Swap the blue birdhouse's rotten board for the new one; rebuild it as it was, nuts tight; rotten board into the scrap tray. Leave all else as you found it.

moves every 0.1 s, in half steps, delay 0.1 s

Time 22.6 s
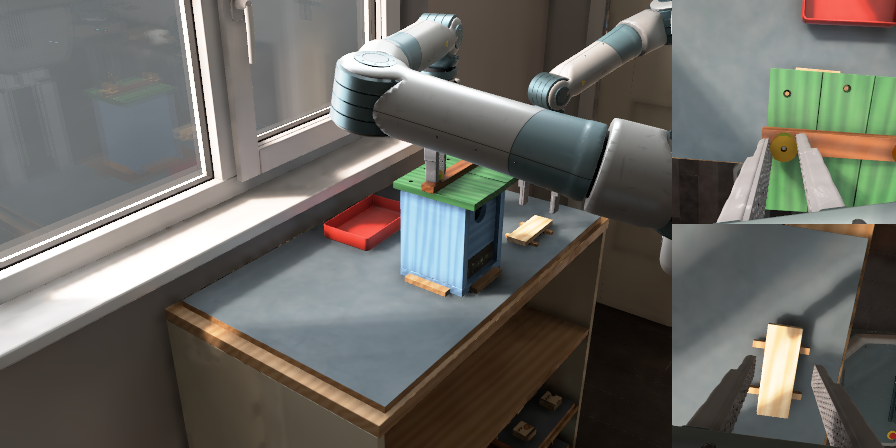C528 R608687620500600500576500435063e683590648 L543643568500600500526500596029e511574489

L500498496500346500500
L500498496500346500500
L500498496500346500500e508474503
L500498496500346500500
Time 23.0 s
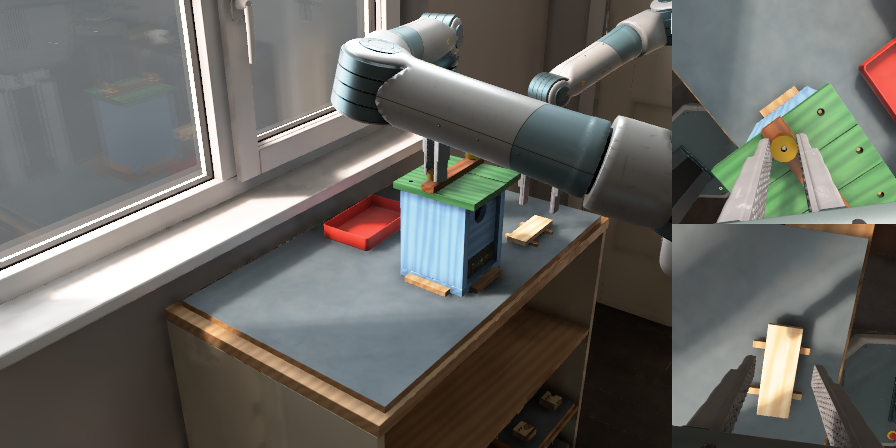C528 R608687620499600500576500435063e683590649 L543643568500600500445500583029e512570488

L500498496500346500500e512464503
L502498495500348500500
L502498495500348500500
L502498495499348498500
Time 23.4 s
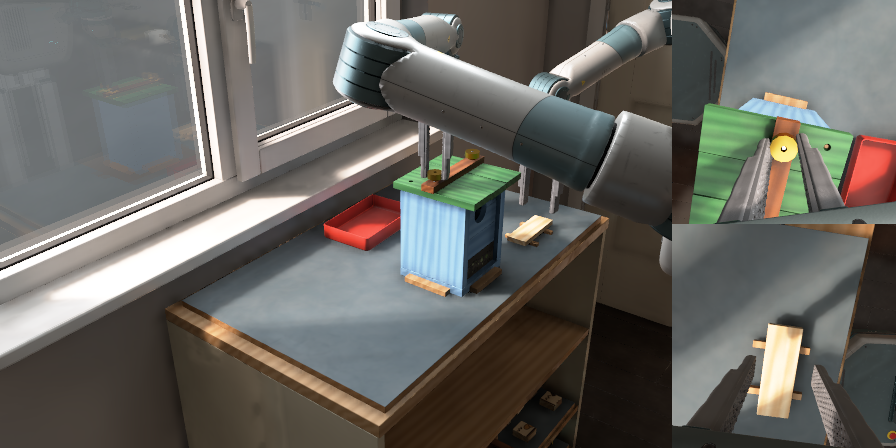C528 R608687620500600500576500435063e683589649 L543643568500600500401499513029e513564488

L502498495499346498500
L502498495500346500500e517462503
L502498495500346500500
L502498495500344500500
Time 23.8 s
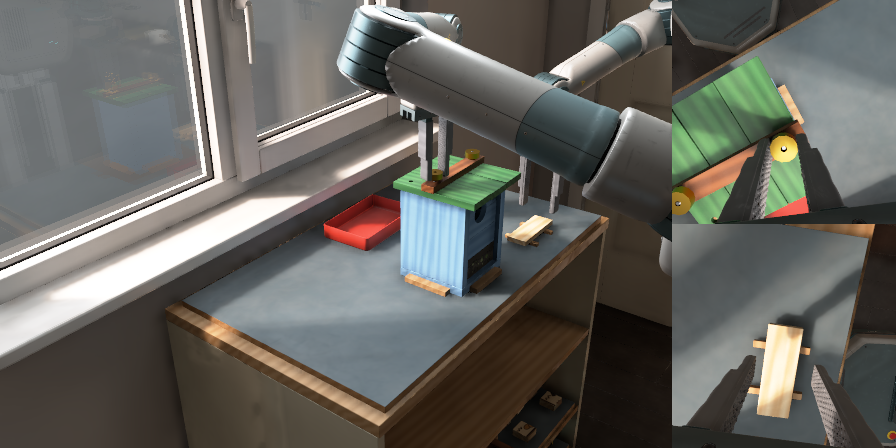C528 R608687620500600500576500435063e683589649 L542643568500600500425500434029e516559489

L502498495500342500500
L504498494500340500500
L505498496500338500500e528454509
L503498496500338500500
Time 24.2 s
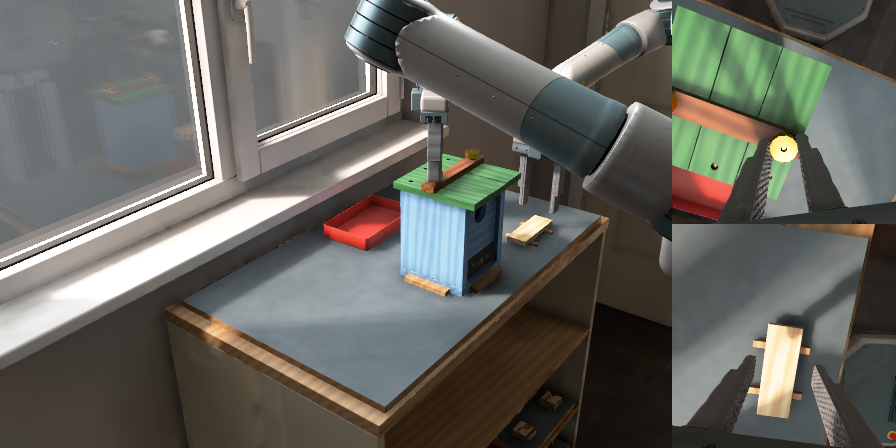C528 R608687620500600500576500435063e683589649 L542643568500600500503500400029e519552489

L503498496500354500500
L503498496500398500500
hold
hold
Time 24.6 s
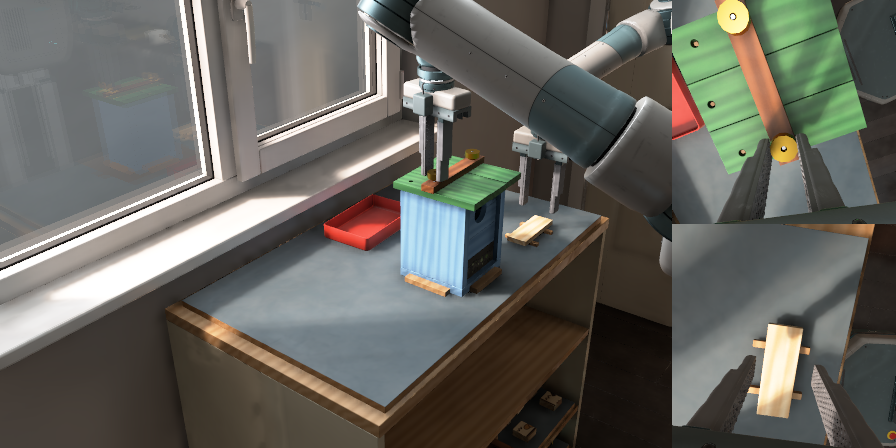C528 R608687620499600500576500435063e683589648 L542643568500600500570500428028e523546490

hold
hold
L503498496500550500510
L503498496500600500500
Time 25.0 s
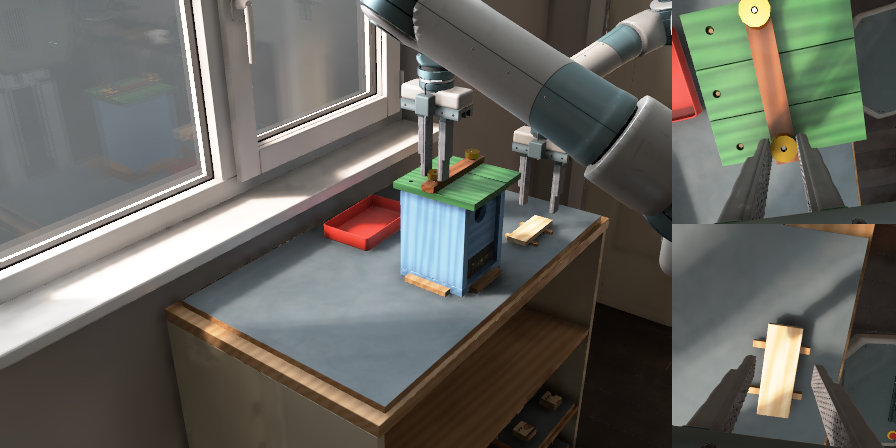C528 R608687620500600500576500435063e683589649 L542643568500600500573500431029e523546490

L503498496502640499500
L501498497502654499500
L498500496500658500500e472550498
L499500498500660500500
